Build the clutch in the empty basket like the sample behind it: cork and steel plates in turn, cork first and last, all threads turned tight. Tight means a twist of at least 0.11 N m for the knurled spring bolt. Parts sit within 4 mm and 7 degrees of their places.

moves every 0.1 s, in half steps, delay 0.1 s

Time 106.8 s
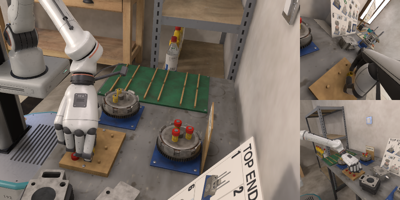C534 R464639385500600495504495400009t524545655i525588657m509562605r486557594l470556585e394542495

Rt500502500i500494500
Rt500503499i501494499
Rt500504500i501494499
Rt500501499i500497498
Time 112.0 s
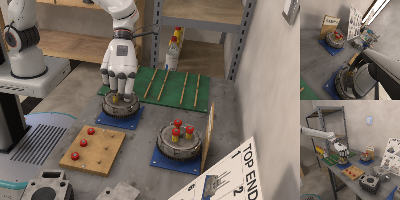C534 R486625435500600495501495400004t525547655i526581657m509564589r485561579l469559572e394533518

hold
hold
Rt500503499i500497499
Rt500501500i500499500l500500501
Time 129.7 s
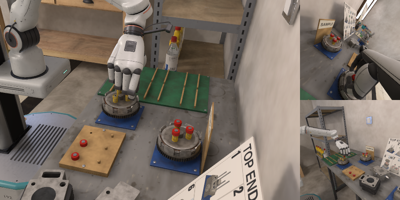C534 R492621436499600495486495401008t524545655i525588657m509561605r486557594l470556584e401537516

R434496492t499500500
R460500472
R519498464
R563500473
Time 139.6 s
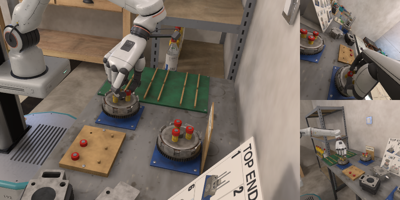C534 R486621436497600496443495418013t523542654i525590656m509563597r486558586l469557577e411544512

Rm500500503r499500503l500501504
Rm500500503l500500502
Rt500499500i499502500m500500503r500500503l500500502
R498484501t500497500i499503500m500500503r500500503
R497466499500498500500l501499501
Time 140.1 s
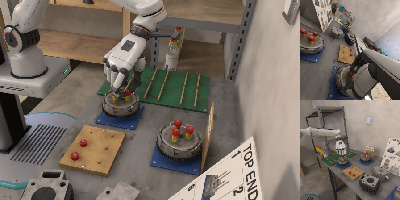C534 R486621436497600496443495418013t524542655i525591657m509562604r486558591l469557582e411544512

R489446488500492500500r500499502l501499501
R479434475500484500500i500501500
R470446462500474500500l501499501
R466470455500468500500
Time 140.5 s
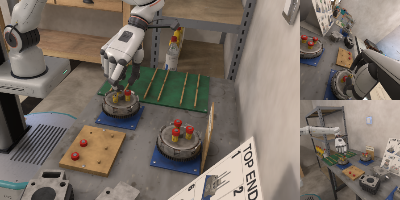C534 R484611433497600496448495415017t524539655i524594657m509562605r486557594l469556584e407541512

R461492449499466498500
R459504445499464498500
R456512444499462498500
R455516442499462498500
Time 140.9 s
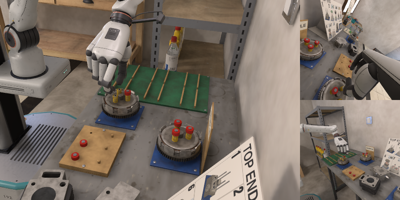C534 R477608422497600496471495405018t524539655i524594657m509562605r486557594l470555585e396536513

R455516442498462496500
R456516444498464496500
R456520444496464497500
R458526443496462497500
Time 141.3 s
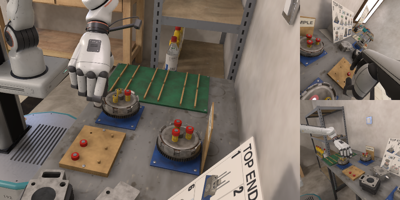C534 R469611411499600496496496400018t524539655i524594657m509562605r486557594l470555585e387532512

R456542444498464496500
R457558446498466496500
R465570457499474498500
R478572473499484498500
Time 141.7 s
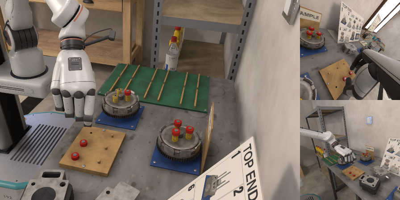C534 R460621397501600496526496404018t524539655i524594657m509562605r486557594l470555585e383532508

R490556490499492498500
R496538497
R498520501497500499500
R499510503
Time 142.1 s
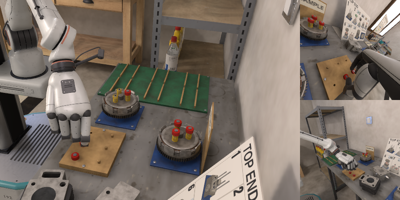C534 R457633393501600496534496406018t524539655i524594657m509562605r486557594l470555585e384534504

R499502503
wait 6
R499498503
hold
hold
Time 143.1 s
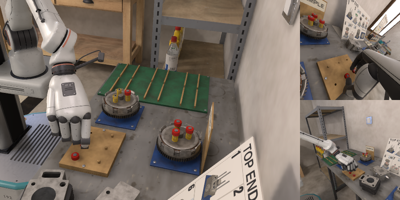C534 R457635393502600495534495406018t524539655i524594657m509562605r486557594l470555585e384534503

R499510503
R500522504
R499526503
R498520501499500498500
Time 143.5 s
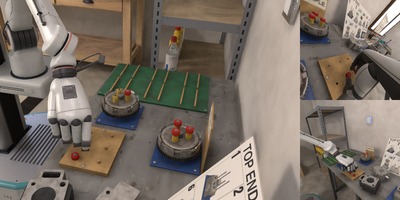C534 R457638393501600495534495406018t524539655i524594657m509562605r486557594l470555585e384534503

R498510501
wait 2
Rt500503500i500497500
Rt501505500i501495500
Ri501495500
